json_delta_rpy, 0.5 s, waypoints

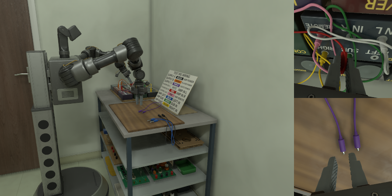R 517 -137 78, 0 0 -100, 59 -80 0, 22. L 629 415 127, 49 -10 -87, 20 98 0, 11. Base. Camera 39 -1516 501, 35 90 -26, 93 -36 0

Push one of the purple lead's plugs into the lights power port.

{"right": {"position": {"x": -0.4, "y": 0.3, "z": -0.7}, "rotation": {"roll": 0.1, "pitch": 0.1, "yaw": 0.0}}, "left": {"position": {"x": 0.0, "y": 0.0, "z": -20.0}, "rotation": {"roll": 0.0, "pitch": -0.2, "yaw": 0.6}, "grip": 0.00}}
